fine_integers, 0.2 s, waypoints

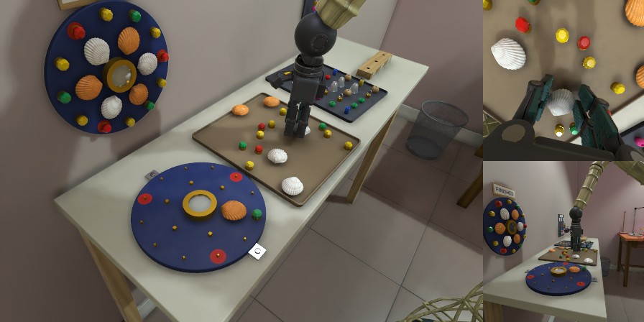R 703 -258 42, 0 0 -100, 20 -98 0, 46. Base. Camera 630 418 523, 21 -70 -69, -93 -35 6
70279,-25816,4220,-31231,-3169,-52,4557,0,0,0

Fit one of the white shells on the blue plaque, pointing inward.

71611,-23379,6687,-31199,-3374,-45,3618,-3,0,-3
